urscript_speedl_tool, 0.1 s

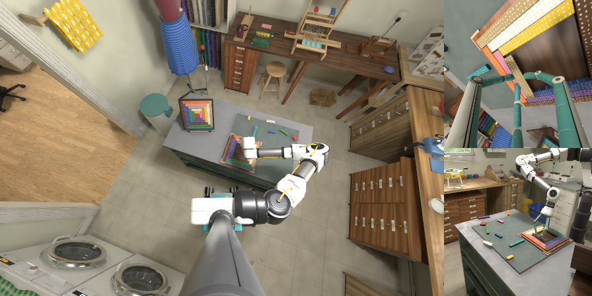R 178 1114 473, 6 92 38, -98 13 -16, 20, tips 0 -15 199, 18 11 200, -13 6 198. Base. Camera 1166, 0 93 36, 100 0 0

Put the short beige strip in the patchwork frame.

speedl(in_tool([0.002, -0.006, 0.017, 0.11, 0.07, -0.08]), a=5)
rq_move(247)
set_thumb([0.000, 0.000, 0.000])
set_index([0.000, 0.000, 0.000])
set_middle([0.000, 0.000, 0.000])
set_base([0.000, 0.000, 0.00])
